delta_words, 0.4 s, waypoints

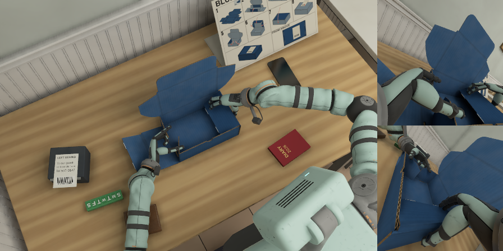R 99 1262 618, -21 98 2, -94 -21 27, 74, tips 13 -3 105, 18 82 105, 3 84 105. L -71 1252 510, 85 17 50, 50 4 -86, 52, tips 24 6 104, 16 -81 107, 5 -36 61. Base. Camera 1323, -2 91 41, 100 2 0

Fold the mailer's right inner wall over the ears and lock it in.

R left 1 down 1 away 2 tipaway 0 close 1t500500500i500499500m500499500 L down 6 away 2 tipaway 0 close 1t489499500i497497499m500500500 B500500501
